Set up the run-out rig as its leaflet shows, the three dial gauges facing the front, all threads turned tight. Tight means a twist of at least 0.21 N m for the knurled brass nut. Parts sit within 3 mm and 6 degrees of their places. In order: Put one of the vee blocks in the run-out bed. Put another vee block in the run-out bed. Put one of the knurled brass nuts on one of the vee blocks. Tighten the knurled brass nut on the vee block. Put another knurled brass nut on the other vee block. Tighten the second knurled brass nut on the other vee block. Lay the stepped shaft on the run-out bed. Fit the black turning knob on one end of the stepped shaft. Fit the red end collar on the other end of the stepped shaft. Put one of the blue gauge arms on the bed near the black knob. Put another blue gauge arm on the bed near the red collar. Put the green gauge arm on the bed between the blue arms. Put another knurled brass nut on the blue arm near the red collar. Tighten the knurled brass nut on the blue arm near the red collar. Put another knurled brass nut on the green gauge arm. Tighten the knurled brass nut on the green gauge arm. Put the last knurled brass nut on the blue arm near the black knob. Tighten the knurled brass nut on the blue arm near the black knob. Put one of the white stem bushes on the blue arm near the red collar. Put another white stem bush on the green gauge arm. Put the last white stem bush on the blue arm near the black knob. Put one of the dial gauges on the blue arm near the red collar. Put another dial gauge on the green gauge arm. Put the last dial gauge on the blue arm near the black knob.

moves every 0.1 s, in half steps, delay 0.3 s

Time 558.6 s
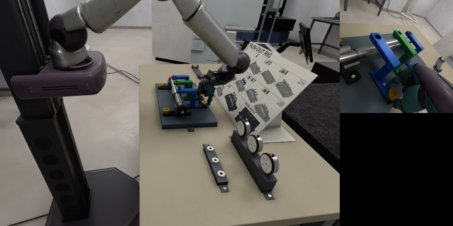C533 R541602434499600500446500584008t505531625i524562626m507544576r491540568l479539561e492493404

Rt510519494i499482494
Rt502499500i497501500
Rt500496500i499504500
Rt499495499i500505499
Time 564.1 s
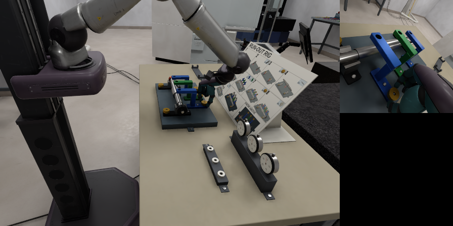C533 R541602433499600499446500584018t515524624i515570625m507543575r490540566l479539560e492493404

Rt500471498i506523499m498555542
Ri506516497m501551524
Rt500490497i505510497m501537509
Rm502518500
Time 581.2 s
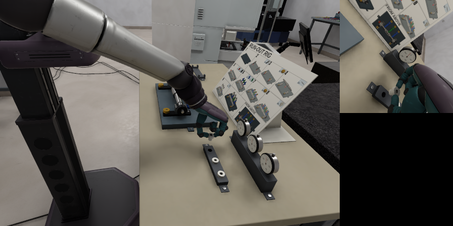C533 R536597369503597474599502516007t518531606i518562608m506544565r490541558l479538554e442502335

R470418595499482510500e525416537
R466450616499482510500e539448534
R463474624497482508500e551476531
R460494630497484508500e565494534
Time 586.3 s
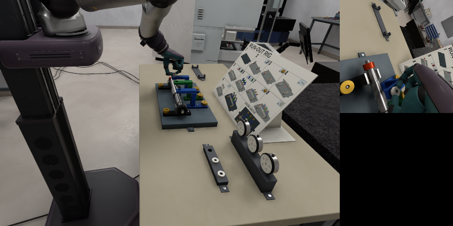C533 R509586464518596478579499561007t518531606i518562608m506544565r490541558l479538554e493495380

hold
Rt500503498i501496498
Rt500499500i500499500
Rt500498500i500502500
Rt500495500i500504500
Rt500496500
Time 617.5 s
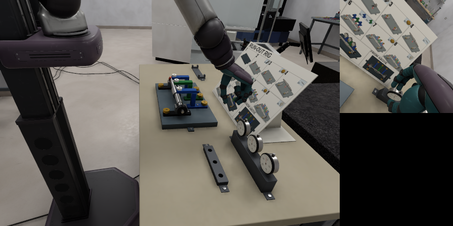C533 R555574385500600495599500514020t516530623i523564624m506566624r490540565l479539559e471451380

Rr500500502e520530494
R499504499
hold
hold
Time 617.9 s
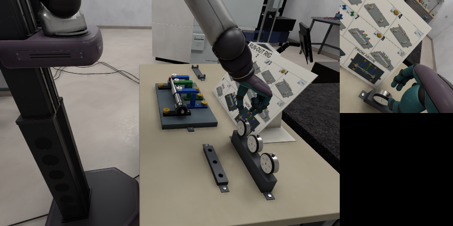C533 R564577377500600500599500514026t515527624i524567625m506568625r490540566l478539559e479457384

hold
R497522503500502500500
R497542503
R497560503
R499558501
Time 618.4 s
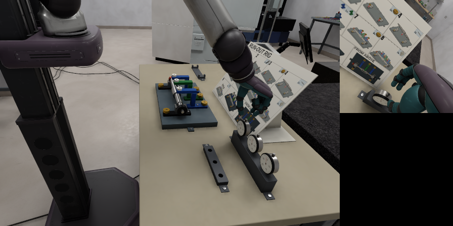C533 R564577377501600500599499514028t515525624i524568625m506569626r490540566l478539560e479458383

R496552501
R496544501
R494528503
R496514501
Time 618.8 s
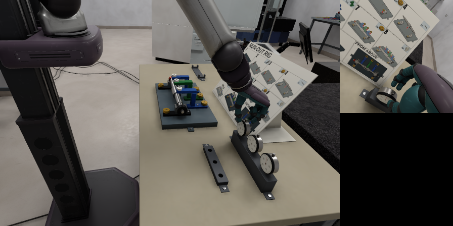C533 R564587377500600500599500513028t515525624i524568625m506569626r490540566l478539560e481466377

hold
hold
hold
hold
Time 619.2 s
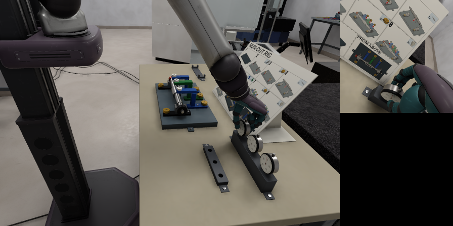C533 R564591377500600500599500513028t515525624i524568625m506569626r490540566l478539560e481469374

hold
R494502503
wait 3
Rt501507500i497493500m498494500
Rt502518499i498491500m497490501
Ri498490500m498490501
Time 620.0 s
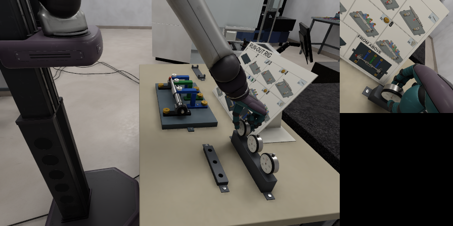C533 R564592377500600500599500513028t515525624i524568625m506569626r490540566l478539560e481470374

Rt502517498i499489498m499489499
Rt503525493i499487497m500487497
R493502501t503532489i499486496m501486496
Rt503536486
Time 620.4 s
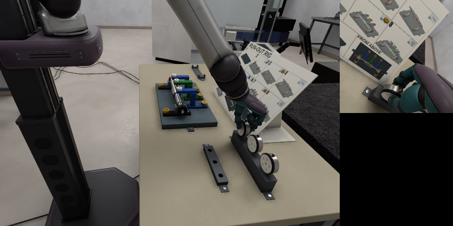C533 R564591377501600500599500513016t516532626i522564627m503563628r490540566l478539560e481470374

Rt502537485
Rt501537484
Rt500538483
hold
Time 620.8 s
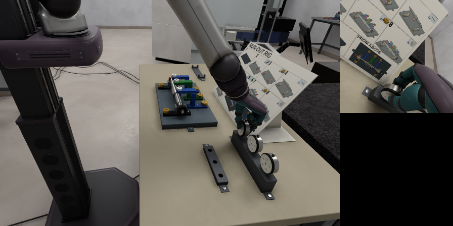C533 R564591377501600500599500513015t517534626i522565627m503563629r490540566l478539560e481469374

hold
R496490501
R494476503
R494456503
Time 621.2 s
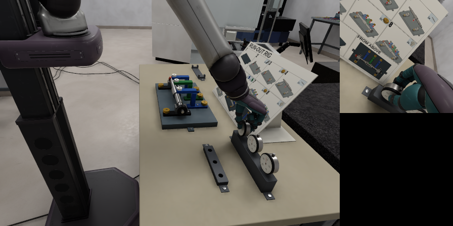C533 R564591377501600500599499513015t516536626i522567628m503565630r490540566l478539560e480469374

R494440503
R491428506
R489418511
R482406521
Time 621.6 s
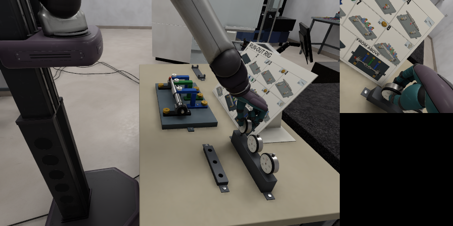C533 R564585377501600500599499513015t516537626i522567628m503566630r490540566l478539560e480464377

R474398534
R463400551500500497500
R453410569e456430555
R440436587500498497500e453442535
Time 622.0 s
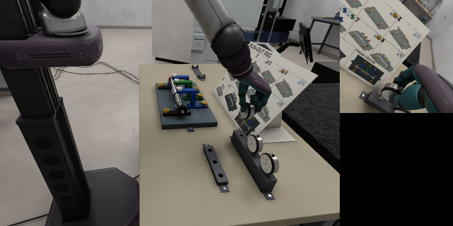C533 R562573379501600500599499513015t515537626i522567628m503566631r490540566l478539560e477456384

R433462600e456456515
R426484607500498497500e458474483
R425494609e462490456
R423496610e468502445
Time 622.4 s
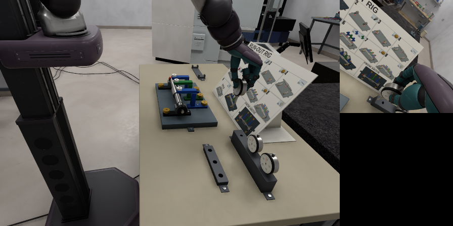C533 R555558390502600500599498513015t515537626i522567628m503567631r490540566l478539560e468442392

R422498611e478510452
R423498613500498497500e490510470
R423496613e499506490
R425496614e508502506
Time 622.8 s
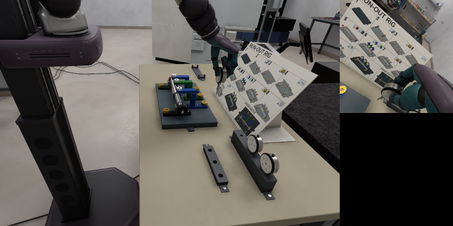C533 R543557408504600499599496514015t515537626i522567628m503567631r490540566l478539560e459438386

R425496611500498497500e515502516
R425496611
R425496611500498497500
R425496611e534504540
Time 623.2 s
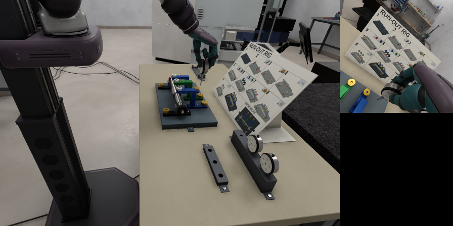C533 R531556427505600499599495514015t515537626i522567628m503567631r490540566l478539560e457439383

R425496611500500497500e538508544
R425496611e542510551
R427498609500498497500
R440514587
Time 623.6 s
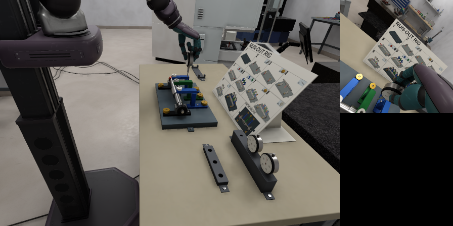C533 R519556446507600499599494515015t515537626i522567628m503567631r490540566l478539560e460438389

R459528561
R479530530
R490518513
hold
